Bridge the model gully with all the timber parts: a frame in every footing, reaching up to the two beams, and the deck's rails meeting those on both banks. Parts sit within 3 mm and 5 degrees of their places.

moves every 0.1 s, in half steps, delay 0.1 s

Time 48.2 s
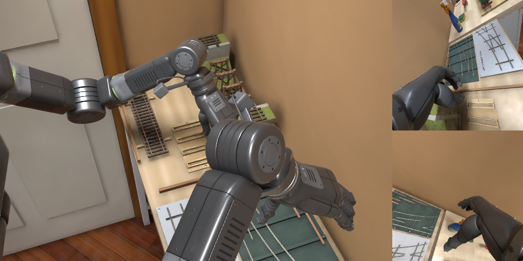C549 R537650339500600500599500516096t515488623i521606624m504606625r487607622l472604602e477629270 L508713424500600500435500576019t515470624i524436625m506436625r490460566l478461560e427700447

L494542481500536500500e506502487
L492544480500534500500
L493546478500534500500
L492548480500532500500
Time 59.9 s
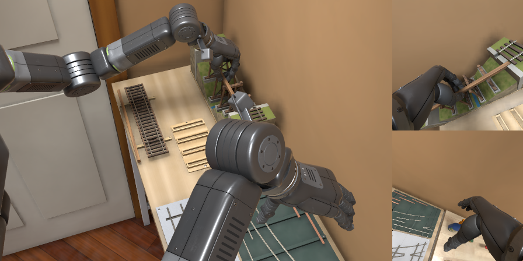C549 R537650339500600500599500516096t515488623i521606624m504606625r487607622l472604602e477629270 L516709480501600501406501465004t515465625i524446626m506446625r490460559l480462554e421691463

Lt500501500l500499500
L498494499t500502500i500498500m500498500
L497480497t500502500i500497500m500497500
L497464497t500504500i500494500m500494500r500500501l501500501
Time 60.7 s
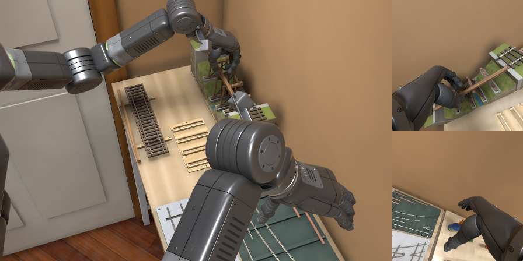C549 R537650339500600500599500516096t515488623i521606624m504606625r487607622l472604602e477629270 L515701480501600501406501465018t514471625i524438625m506438625r491460561l479462556e422689464

L426498481t500499500r500500502l501500502e447528507
L419510476498502499500r500500502
L415522477
L415526477499502502500r500500502l500500501
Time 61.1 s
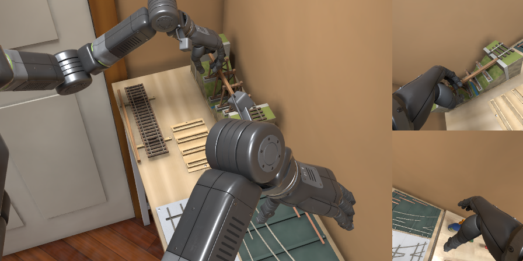C549 R537650339500600500599500516096t515488623i521606624m504606625r487607622l472604602e477629270 L503699477501600501406502466017t515469624i523437625m506437625r491460564l479462558e413693466

L417530478499502502500
L419530476499502502500l500499501
L419532478499502502500
L421530477499502502500
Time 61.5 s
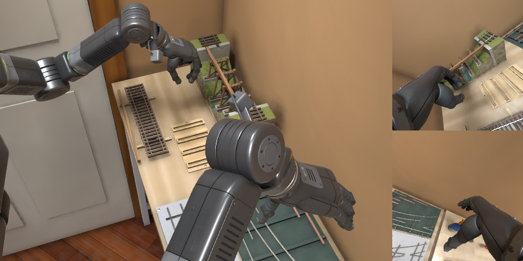C549 R537650339500600500599500516096t515488623i521606624m504606625r487607622l472604602e477629270 L487705473501600501406501467017t515469624i523437625m506437625r491460566l479461559e397699466

L423530478
L423532478499502502500
L424534480
L424534480500504500500
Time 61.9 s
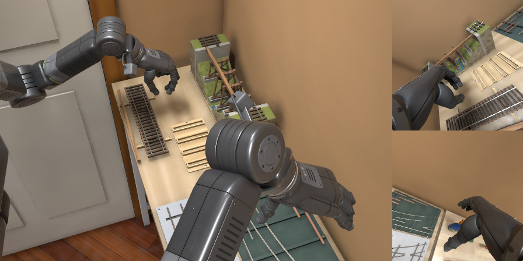C549 R537650339500600500599500516096t515488623i521606624m504606625r487607622l472604602e477629270 L472711468501600501405501468017t515469624i523437625m506437625r491460566l479461559e381703463

L425536478
L425538478
L429542480499502502500
L436542482e424504451
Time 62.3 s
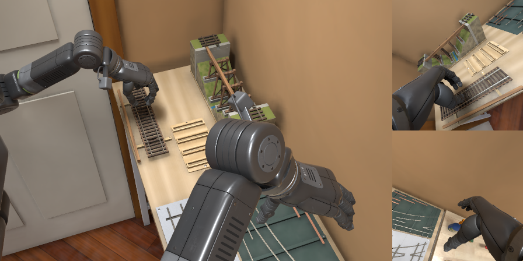C549 R537650339500600500599500516096t515488623i521606624m504606625r487607622l472604602e477629270 L458719465501600500405501470017t515469624i523437625m506437625r491460566l479461559e364705456

L454540486
L474536491
L489522496
hold
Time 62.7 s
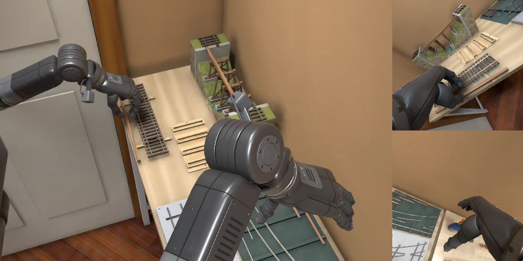C549 R537650339500600500599500516096t515488623i521606624m504606625r487607622l472604602e477629270 L448727462500600500405501470017t515469624i523437625m506437625r491460566l479461559e352705448

hold
hold
hold
L501498498
L501504498
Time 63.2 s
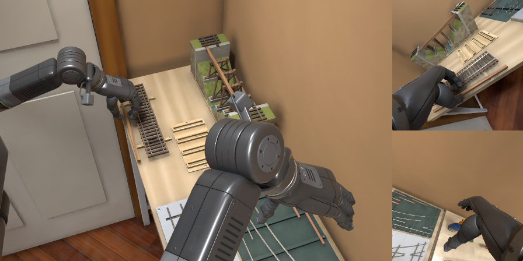C549 R537650339500600500599500516096t515488623i521606624m504606625r487607622l472604602e477629270 L448728462500600500405500470017t515469624i523437625m506437625r491460566l479461559e351705447

L501514498
L498522499
L498526499
L498524499500498500500
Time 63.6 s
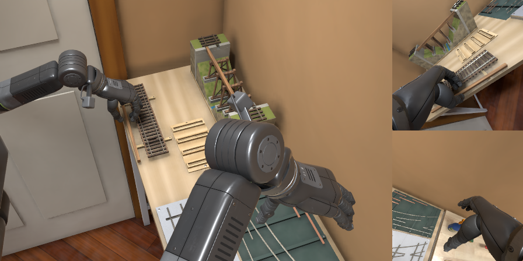C549 R537650339500600500599500516096t515488623i521606624m504606625r487607622l472604602e477629270 L448731462500600500405500470017t515469624i523437625m506437625r491460566l479461559e351706446

L499520497
L501514498
hold
hold
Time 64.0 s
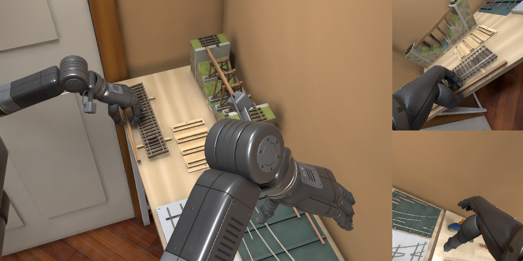C549 R537650339500600500599500516096t515488623i521606624m504606625r487607622l472604602e477629270 L448735462500600500405500469017t515469624i523437625m506438625r491460566l479461559e350706444

L500498500
hold
Lm500499500
hold
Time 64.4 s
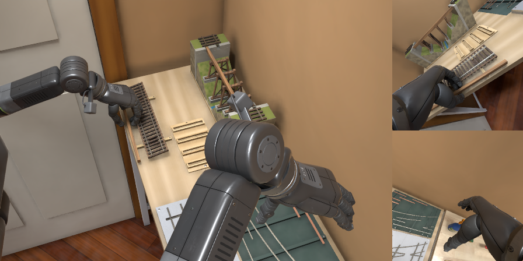C549 R537650339500600500599500516096t515488623i521606624m504606625r487607622l472604602e477629270 L448735462500600500405500469017t515469624i523437625m506438625r491460566l479461559e350706444

hold
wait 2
Lt500495500i500505500m500504500
hold
Lt500495500i500505500m500505500
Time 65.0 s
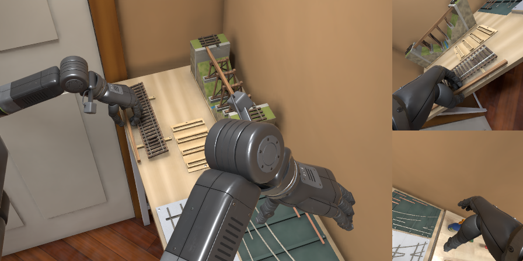C549 R537650339500600500599500516096t515488623i521606624m504606625r487607622l472604602e477629270 L448735462500600500405500469015t515468624i523438626m506438625r491460566l479461559e350706444

Lt500495500i500506500m500505500
Lt500495500i500505500m500505500
Lt500499500i500503500m500501500
L501500498t501494498i499502499m500501499r499499499
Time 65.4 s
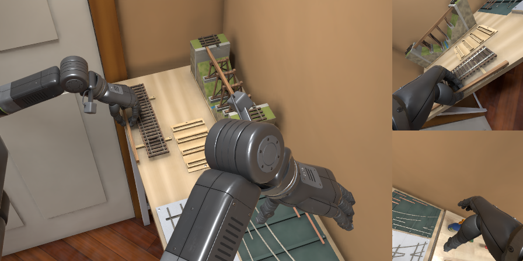C549 R537650339500600500599500516096t515488623i521606624m504606625r487607622l472604602e477629270 L448735462500600500405500470005t515464625i524444626m507443626r491460566l479461559e350706444

Lt501490496i499504498m499503498r500500497l500500497
Lr500500497
Lt501490497i499506498m500505498r500500497
Lm500505498r500500497l501499498
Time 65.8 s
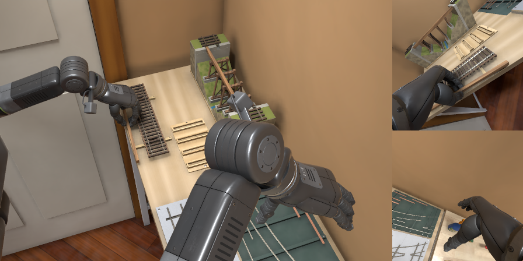C549 R537650339500600500599500516096t515488623i521606624m504606625r487607622l472604602e477629270 L448735462500600500405500469004t515463624i524444626m506443625r490460564l479461557e350707444

Lr500500497l501499498
hold
Lr500500498l501501499
Li499504498
hold
Ll501501500
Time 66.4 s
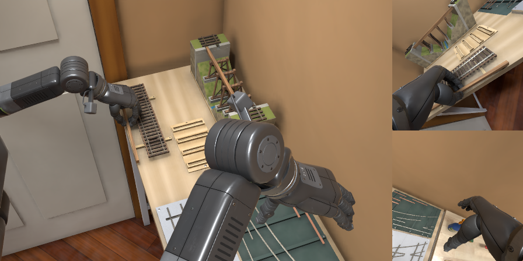C549 R537650339500600500599500516096t515488623i521606624m504606625r487607622l472604602e477629270 L448735462500600500405500469004t515463624i524444626m506444625r491460560l480461554e350707444

hold
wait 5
L500486500
L502474501
L514464503
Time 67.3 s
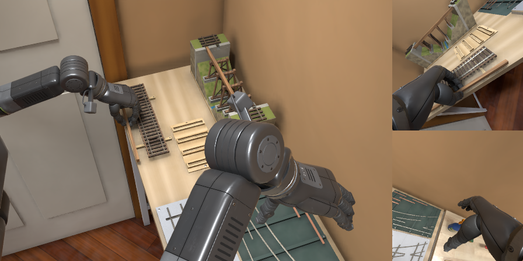C549 R537650339500600500599500516096t515488623i521606624m504606625r487607622l472604602e477629270 L448734462500600500405500470004t515463624i523444625m506444625r491460559l480461554e350706444

L530466506
L552466514
L569466520
L579464521503500499500
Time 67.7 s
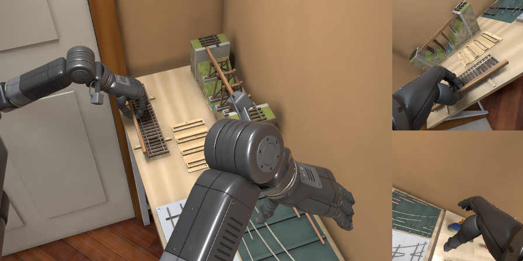C549 R537650339500600500599500516096t515488623i521606624m504606625r487607622l472604602e477629270 L455728464500600500405500470004t515463624i523444625m506444625r491460559l480461554e357707450

L580462519
L575454515504498499500
L569444513
L566436512
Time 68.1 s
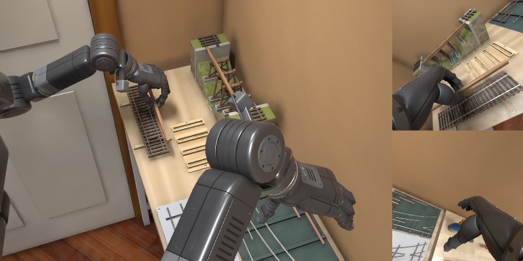C549 R537650339500600500599500516096t515488623i521606624m504606625r487607622l472604602e477629270 L470720468500600502405501469004t515463624i523444625m506444625r491460559l480461554e374706458

L564438511503500499500
L567444515505500498500
L573452517
L579460521
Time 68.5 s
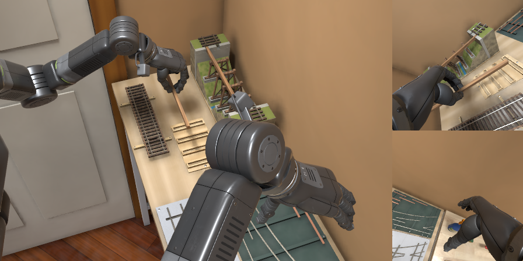C549 R537650339500600500599500516096t515488623i521606624m504606625r487607622l472604602e477629270 L483709471500600504405502469004t515463624i523444625m506444625r491460559l480461554e391702464

L581466522503498499500
L585468523505498498500
L586470521
L583472522
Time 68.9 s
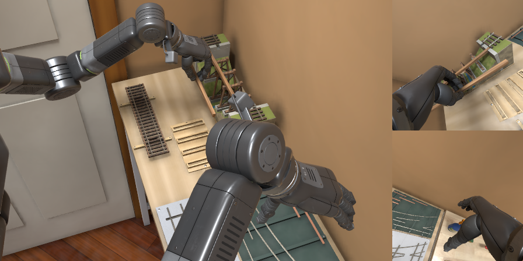C549 R537650339500600500599500516096t515488623i521606624m504606625r487607622l472604602e477629270 L499703476501600506405503468004t515463624i523444625m506444625r491460559l480461554e407697465

L578474520503500499500
L573476521
L569480520503500497500
L560486516503498499500
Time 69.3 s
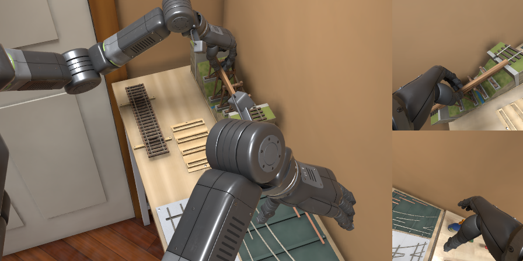C549 R537650339500600500599500516096t515488623i521606624m504606625r487607622l472604602e477629270 L515699480501600507405503468004t515463624i523444625m506444625r491460559l480461554e422690464

L549492513
L529502508503500499500
L514512503
L503512499
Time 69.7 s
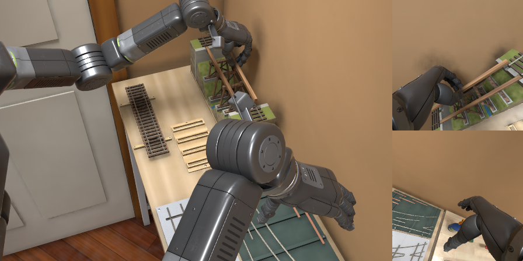C549 R538650339500600500599500516096t515488623i521606624m504606625r487607622l472604602e477629270 L523699483501600509405504468004t515463624i523444625m506444625r491460559l480461554e430685462

hold
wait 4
L497496497
hold
hold
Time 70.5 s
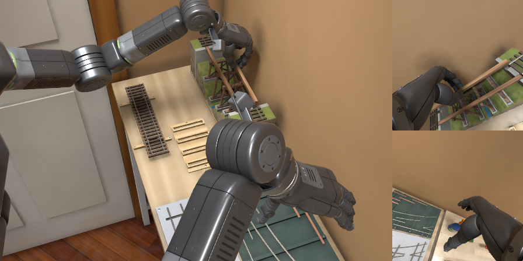C549 R537650339500600500599500516096t515488623i521606624m504606625r487607622l472604602e477629270 L524700483501600509405504468004t515463624i523444625m506444625r491460559l480461554e430685462

hold
L498500499
L497504501501500503500
L497508501500500506500
L498510499502498507500
L498510499
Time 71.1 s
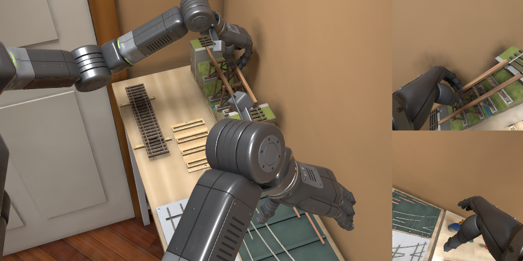C549 R537650339500600500599500516096t515488623i521606624m504606625r487607622l472604602e477629270 L523701483500600509405503468004t515463624i523444625m506444625r491460559l480461554e430685462

L498510499
L496510499
L497508497
L497506497
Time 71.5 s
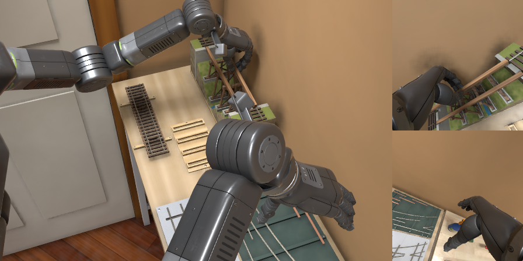C549 R537650339500600500599500516096t515488623i521606624m504606625r487607622l472604602e477629270 L523703483498600510406501467004t515463624i523444625m506444625r491460559l480461554e430686461

L499504497
L499504497
L499502497
L498502495
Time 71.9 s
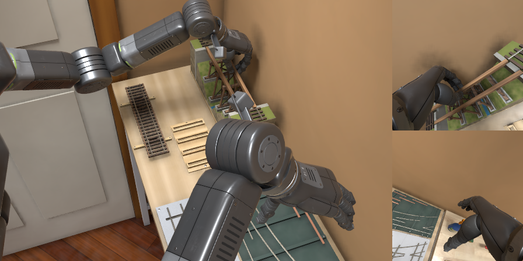C549 R537650339500600500599500516096t515488623i521606624m504606625r487607622l472604602e477629270 L523705483498600510406501467004t515463624i523444625m506444625r491460559l480461554e430686461

L498502493498500499500
L498504495496500499500
L499506497494500498500
L500508500494500498500
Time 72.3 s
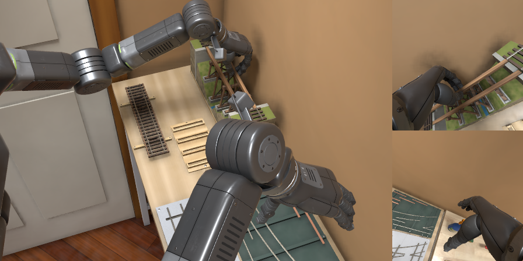C549 R537650339500600500599500516096t515488623i521606624m504606625r487607622l472604602e477629270 L523706482498600509406501467004t515463624i523444625m506444625r491460559l480461554e429687461

L500506500494502498500
L500504500494502498500
L498504499494502498500
L497506501
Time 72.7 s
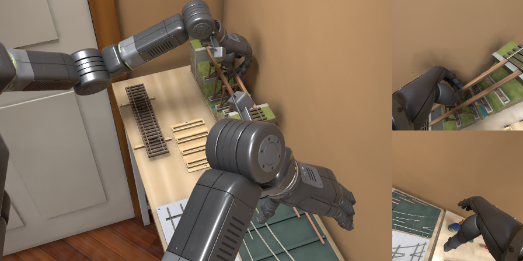C549 R537650339500600500599500516096t515488623i521606624m504606625r487607622l472604602e477629270 L524708483499600505405501468004t515463624i523444625m506444625r491460559l480461554e429687461

L496506501497498497500
hold
hold
hold
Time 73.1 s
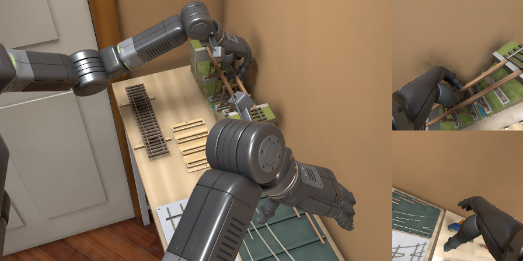C549 R537650339500600500599500516096t515488623i521606624m504606625r487607622l472604602e477629270 L523709483501600502406502467004t515462624i523444625m506444625r491460559l480461554e428688461

Lt501494498i499503499m500503499
L498496499t500499500i500501500m500501500
Lt500501500i500499500m500499500
L498494499t500501500i500499500m500498500
L498480499t500502500i500498500m500498500
L496466499t500502500i500497500m500497500
L489460496t500506500i500493500m500494500r500500502l500500501
L477470492t500511500i500489500m500489500r500500503l499500503
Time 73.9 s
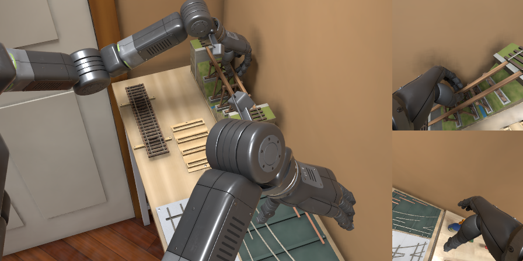C549 R537650339500600500599500516096t515488623i521606624m504606625r487607622l472604602e477629270 L523706483501600502406502467010t514465625i523441626m506441626r491460559l480461554e428687461

L460482488t501515500i500485500m500485500r499499503
L445494483t501517500i500483500m500483500r499499503l500500503
L431500480497500501500t500518500i500483500m500483500r500499503l500500503
L427504479t500518500i500483500m500483500r500500502l500500502
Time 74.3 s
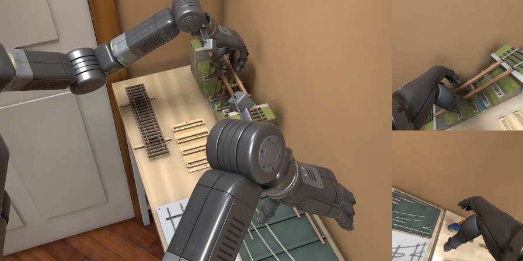C549 R537650339500600500599500516096t515488623i521606624m504606625r487607622l472604602e477629270 L517703481501600502406502467042t515481625i524424626m506424626r490460563l479461557e424689463

L423506478t500518500i500483500m500483500r500500502
L421506477t500513499i500488499m500487499
L417506476
L414508474i500498500m500498500
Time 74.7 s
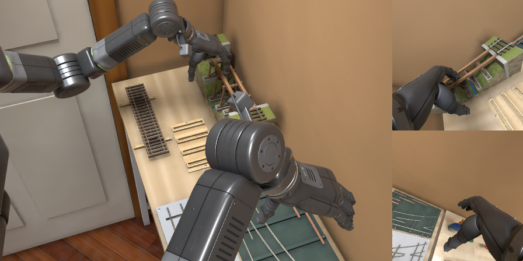C549 R537650339500600500599500516096t515488623i521606624m504606625r487607622l472604602e477629270 L503704477501600502406501467085t515503625i524403626m507403626r490460566l478461559e412695465

L412510474e429528499
L409510475e425526495
L409512475497502501500
L411514476
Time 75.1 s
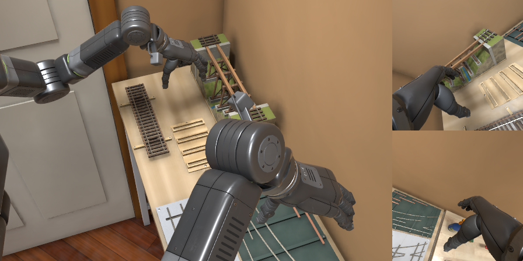C549 R537650339500600500599500516096t515488623i521606624m504606625r487607622l472604602e477630270 L486706472501600501406501467089t515505624i524401626m507401625r490460566l478461559e397700465

L412516478
L418520480499500502500
L427532485
L438548489
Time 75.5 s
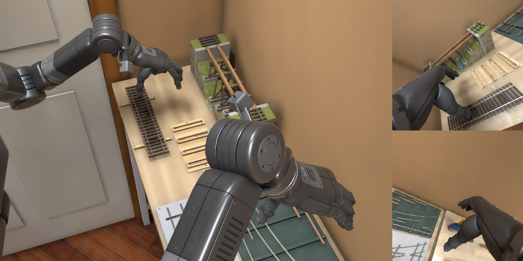C549 R537650339500600500599500516096t515488623i521606624m504606625r487607622l472604602e477630270 L470709468501600501405501468089t515505624i524401626m507401626r490460566l478461559e381704463

L454568493499500502500
L470582494
L484576497
L494556498
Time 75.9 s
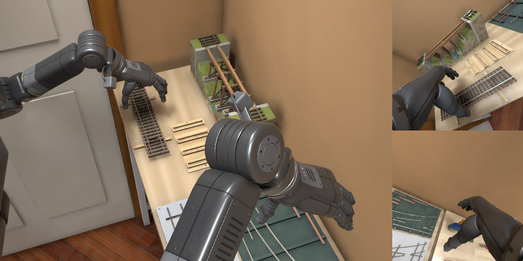C549 R537650339500600500599500516096t515488623i521606624m504606625r487607622l472604602e477630270 L460721467500600500405500468089t515505624i524401626m507401626r490460566l478461559e367707455

L498528499
hold
hold
hold
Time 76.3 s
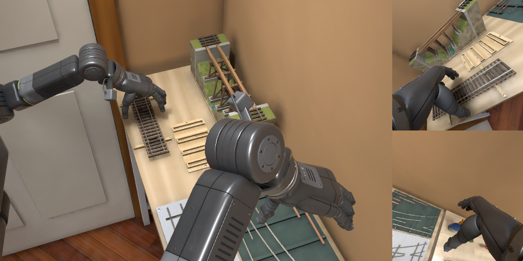C549 R537650339500600500599500516096t515488623i521606624m504606625r487607622l472604602e477630270 L460729467500600500405500468089t515505624i524401626m507401626r490460566l478461559e364708452

L503508499t500493501i500505500m500505500
L504518499t500488501i500510500m500511500
L503526499498500499500t500488500i500510500m500511500
L501522498t500491500i500510500m500512500
L498518499t500491500i500510500m500512500
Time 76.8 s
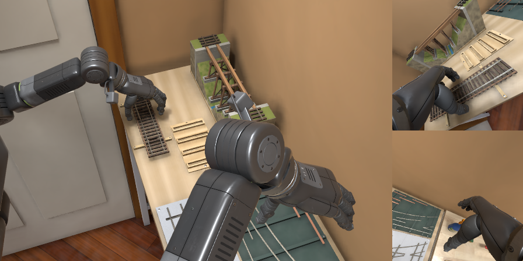C549 R537650339500600500599500516096t515488623i521606624m504606625r487607622l472604602e477630270 L460732467500600500405500468069t515495625i524410626m507411626r490460566l478461559e364709451

L500514500t500490500i500510500m500512500
Lt500491500i500509500m500500499
Lt500501499i500500499m500501499
Lt501496499i500501499m500504499r500500499l500499499
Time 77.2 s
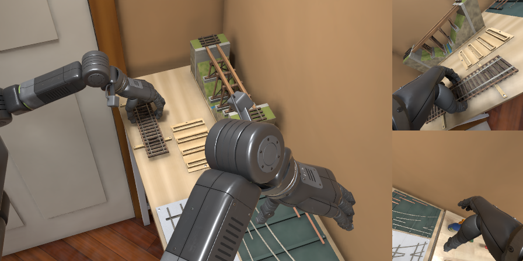C549 R537650339500600500599500516096t515488623i521606624m504606625r487607622l472604602e477630270 L460735467500600499405500468054t515489625i524420626m507420626r490460566l478461559e363709450

L498502499t501491499i500503499m500507499r500500497l501500497
Lt501489499i500505500l501499497
Lt501487499i499506500m499507499r500500497
Lr500500497l501499498
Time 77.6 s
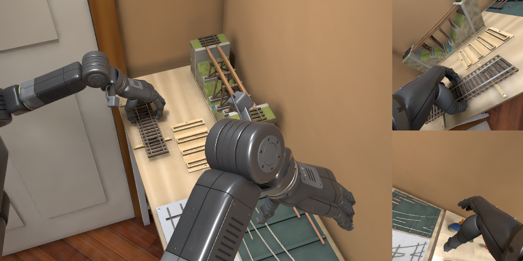C549 R537650339500600500599500516096t515488623i521606624m504606625r487607622l472604602e477630270 L460735467500600499405500468054t515489624i524420625m507420625r490460563l479461557e363709450

L499492497m500508499r500500497l500500498
L499480497t500488499r500500497l500500498
L502456501
L508432503r500499497l500499498
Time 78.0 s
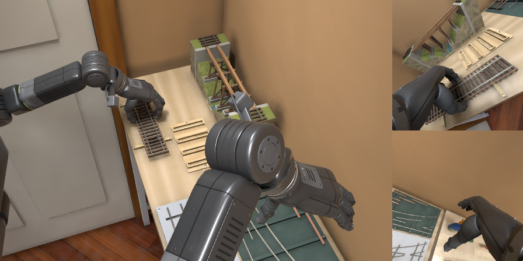C549 R537650339500600500599500516096t515488623i521606624m504606625r487607622l472604602e477630270 L460734467500600499405500468054t515489624i523420625m507421625r490460560l479460554e363709450

L520414505502500501500
L534408505
L550414509502500501500r499499499l500499498e585484542
L559428512
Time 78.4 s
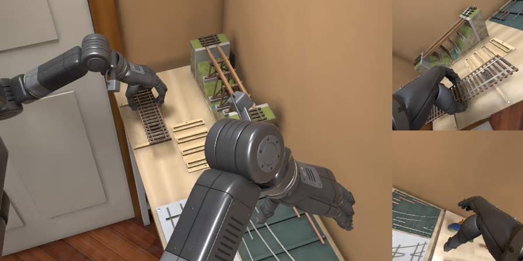C549 R537650339500600500599500516096t515488623i521606624m504606625r487607622l472604602e477630270 L463720468500600500405500468054t515489624i523420625m507421625r490459557l479459552e371707457

L564444511502500501500
L568450513r500499499
L569454513
L571458516502500501500
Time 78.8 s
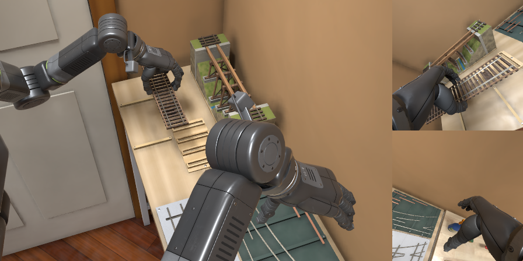C549 R537650339500600500599500516096t515488623i521606624m504606625r487607622l472604602e477629270 L476708470499600501405500468054t515489624i523420625m507421625r490458557l478458551e388703464

L573460517
L574462517
L576462518503500499500
L578462518
